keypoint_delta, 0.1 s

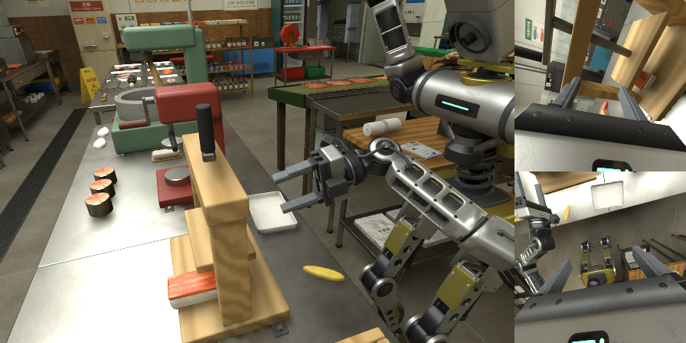R 176 60 767, 0 100 0, -32 0 95, 110. L 40 318 507, -95 25 -20, 21 96 19, 70. Camera 1397, -2 47 88, 100 3 0

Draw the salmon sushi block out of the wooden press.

R500500500 L498529507499499523511519466
